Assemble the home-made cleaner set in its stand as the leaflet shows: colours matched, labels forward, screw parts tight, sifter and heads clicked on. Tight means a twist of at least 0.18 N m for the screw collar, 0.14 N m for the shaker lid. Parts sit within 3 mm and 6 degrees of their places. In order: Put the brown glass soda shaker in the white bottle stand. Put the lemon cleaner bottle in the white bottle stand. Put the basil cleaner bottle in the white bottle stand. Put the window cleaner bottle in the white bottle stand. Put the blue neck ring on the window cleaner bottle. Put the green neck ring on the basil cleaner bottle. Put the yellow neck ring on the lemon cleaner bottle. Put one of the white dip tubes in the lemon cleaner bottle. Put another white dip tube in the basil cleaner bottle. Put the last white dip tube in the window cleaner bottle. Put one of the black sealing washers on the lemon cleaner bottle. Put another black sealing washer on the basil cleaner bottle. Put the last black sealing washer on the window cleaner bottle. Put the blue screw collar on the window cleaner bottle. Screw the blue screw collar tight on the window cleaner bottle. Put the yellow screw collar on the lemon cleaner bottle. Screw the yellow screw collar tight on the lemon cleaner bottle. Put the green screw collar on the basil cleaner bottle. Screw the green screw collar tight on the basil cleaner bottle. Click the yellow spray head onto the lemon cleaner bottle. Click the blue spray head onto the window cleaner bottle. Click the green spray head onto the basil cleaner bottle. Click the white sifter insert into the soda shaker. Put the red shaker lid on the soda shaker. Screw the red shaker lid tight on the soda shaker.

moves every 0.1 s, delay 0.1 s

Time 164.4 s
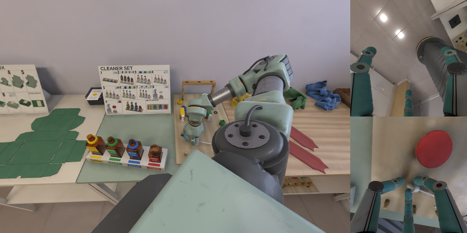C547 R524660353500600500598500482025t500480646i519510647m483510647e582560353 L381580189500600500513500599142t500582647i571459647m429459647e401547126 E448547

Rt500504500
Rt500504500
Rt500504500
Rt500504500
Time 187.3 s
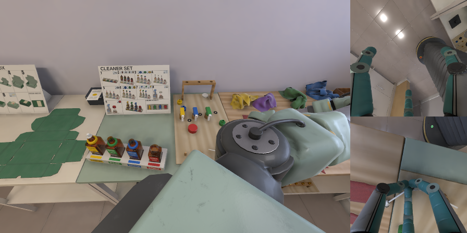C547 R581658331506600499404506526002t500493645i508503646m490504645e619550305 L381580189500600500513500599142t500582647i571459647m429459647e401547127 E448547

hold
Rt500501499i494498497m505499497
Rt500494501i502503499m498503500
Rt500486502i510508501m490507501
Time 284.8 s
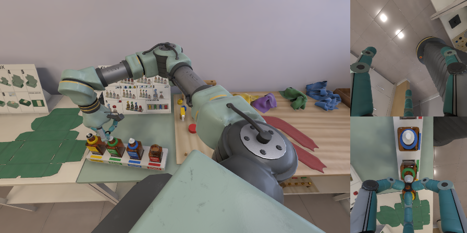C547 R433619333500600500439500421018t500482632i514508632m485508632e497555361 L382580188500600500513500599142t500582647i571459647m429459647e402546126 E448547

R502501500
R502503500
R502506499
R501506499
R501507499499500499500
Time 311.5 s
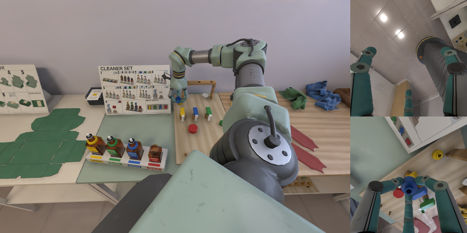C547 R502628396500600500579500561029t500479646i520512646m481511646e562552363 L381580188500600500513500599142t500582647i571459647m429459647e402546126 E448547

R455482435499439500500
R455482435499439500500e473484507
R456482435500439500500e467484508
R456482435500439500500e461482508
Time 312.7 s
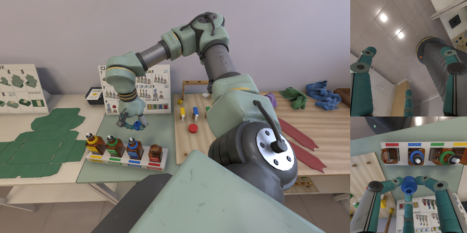C547 R461613337501600500413501550029t500479646i520512646m481511646e522535365 L382580188500600500513500599142t500582647i571459647m429459647e402546126 E448547

R484515475499476501500
R493519487
R498518494500494500500
hold
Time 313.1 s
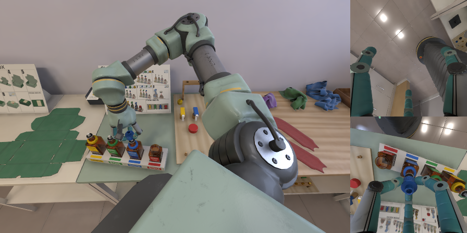C547 R456618330501600500405501531029t500479646i520512646m481511646e514537365 L382580188500600500513500599142t500582647i571459647m429459647e402546126 E448547

R501505500
R501501500500500501500
hold
hold
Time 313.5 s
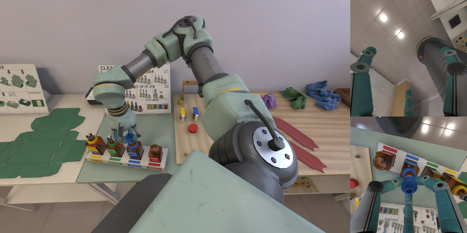C547 R456619330500600500405500530029t500479646i520512646m481511646e514538365 L382580188500600500513500599142t500582647i571459647m429459647e402546126 E448547

hold
hold
hold
R502499501
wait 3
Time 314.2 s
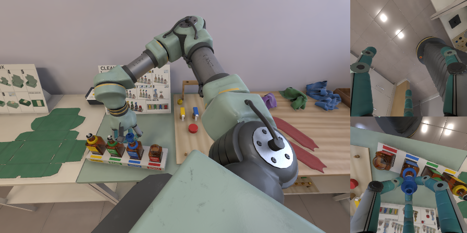C547 R456619330500600500405500530029t500479646i520512646m481511646e514538365 L382580188500600500513500599142t500582647i571459647m429459647e402546126 E448547

hold
R502501500
R502503500
R503506500
R502507501
R502507501
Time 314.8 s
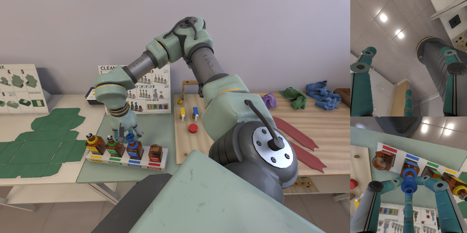C547 R457621330500600500405500530029t500479646i520512646m481511646e514539365 L382580188500600500513500599142t500582647i571459647m429459647e402546126 E448547

R502506500
R502506500
R502507499
R501508500501500500500
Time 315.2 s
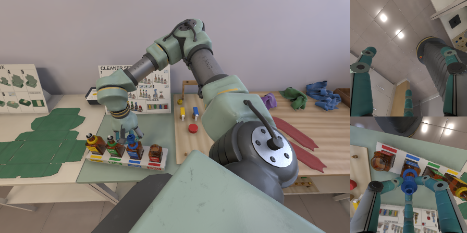C547 R457623331500600500405500530028t500479646i520512646m481511646e514541365 L382580188500600500513500599142t500582647i571459647m429459647e402546126 E448547

R501508500
R502498500500500500500
Ri487492495
R502497501
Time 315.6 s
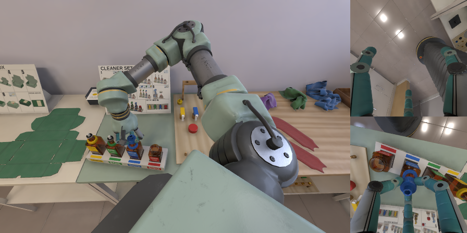C547 R456624331500600500405500530028t500478647i519511645m480510646e513541365 L382580189500600500513500599142t500582647i571459647m429459647e402546126 E448547

hold
hold
Ri486491493m515492493
R501500500
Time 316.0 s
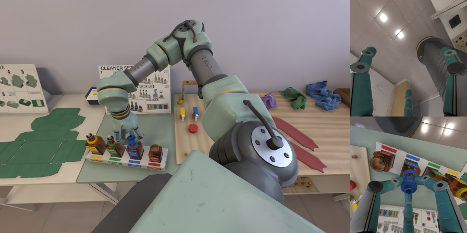C547 R457623331500600500405500530029t500478646i520511646m481511646e514541365 L382580188500600500513500599142t500582647i571459647m429459647e402546126 E448547

R501503500
R501505500
R502507500
R501498500
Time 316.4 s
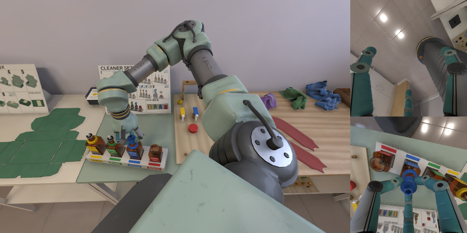C547 R457624331500600500405500530028t500478646i520511645m481511646e513541365 L382580188500600500513500599142t500582647i571459647m429459647e402546126 E448547

hold
hold
R501499500
hold
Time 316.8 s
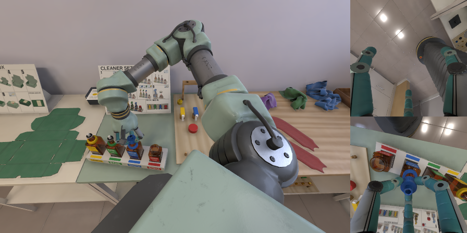C547 R457623331500600500405500530029t500478646i520511646m481511646e514541365 L382580189500600500513500599142t500582647i571459647m429459647e402546126 E448547

R502499500
hold
R502501500
R502502500
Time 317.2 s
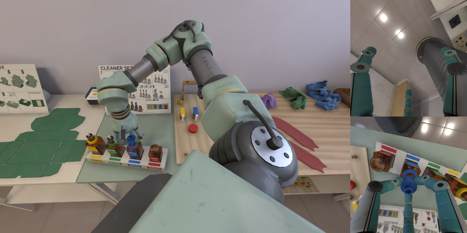C547 R457623331500600500405500530029t500478646i520511646m481511646e514541365 L382580188500600500513500599142t500582647i571459647m429459647e402546126 E448547

R502503500
R502503500
hold
hold
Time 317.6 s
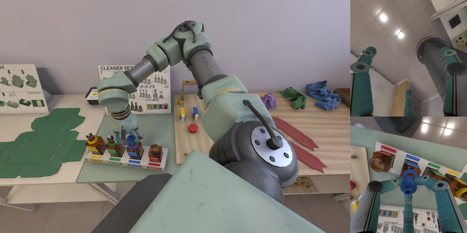C547 R457624331500600500405500530028t500478646i520511645m481511646e514541365 L382580189500600500513500599142t500582647i571459647m429459647e402546126 E448547

R502501500
R502500500i487492495
hold
R502499500
R501499500
